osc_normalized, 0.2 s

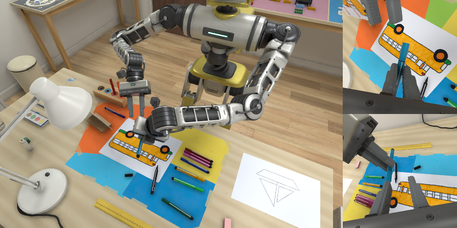R 444 -176 196, 71 43 -56, 40 -90 -18, 32. L 507 -111 169, -12 -49 -86, -34 84 -43, 11. Base. Camera 840 168 777, -59 -29 -75, -44 90 -1

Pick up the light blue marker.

[0.053, 0.081, 0.015, 0.066, -0.094, -0.021, 0.43, 0.061, -0.030, 0.042, -0.027, 0.036, 0.153, 1.00, 0.000, 0.000, 0.000]
